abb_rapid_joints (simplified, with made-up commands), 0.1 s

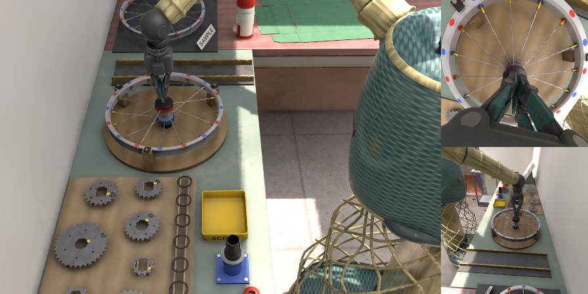R joints 123 34 43 101 -65 -61 -54, 763 -189 163, 0 0 -100, -97 -22 0, 4. Torso joints 787. Base. Camera 375 949 1130, 12 -69 -72, -98 -18 0
MoveAbsJ [122.8,33.8,43.0,100.9,-65.3,-60.9,-53.7], v10, fine, tool0;
g_MoveTo 3.6;
Set_torso [787.0];
Set_base [0.0,0.0,0.0];

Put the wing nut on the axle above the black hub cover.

MoveAbsJ [122.4,33.7,42.7,100.9,-65.6,-60.4,-53.6], v40, fine, tool0;
g_MoveTo 0.4;
